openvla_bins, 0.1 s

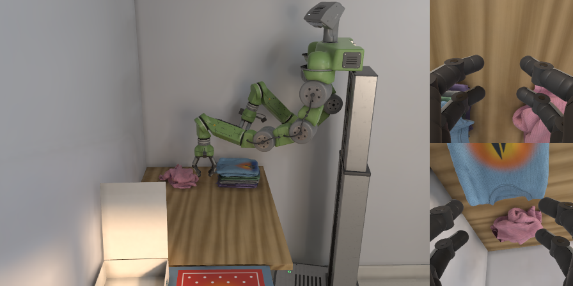R 136 -40 2071, -32 87 38, -21 33 -92, 74, tips 18 -45 147, 18 45 147, -18 45 147, -18 -45 147. L -50 144 1957, 1 94 34, -100 2 -3, 35, tips 19 26 147, 18 -25 146, -18 -25 146, -18 25 147. Base. Camera 910, -1 -94 -33

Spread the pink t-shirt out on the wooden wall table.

128 128 128 128 128 128 150 128 128 128 128 128 128 128 128 128 128 128 128 128 128 128 128 128 128 70 128 128 128 128 128 128 128 128 128 128 128 128 143 138 122
